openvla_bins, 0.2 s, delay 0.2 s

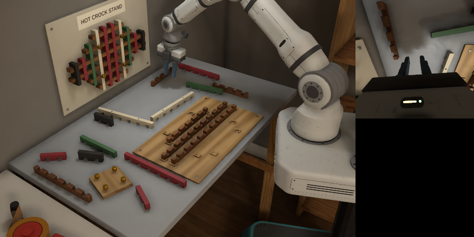R -32 -190 1698, -6 80 60, 85 36 -39, 27. Base. Camera 1671, -2 -83 -56

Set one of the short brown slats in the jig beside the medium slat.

120 119 152 128 128 128 63 128 128 128
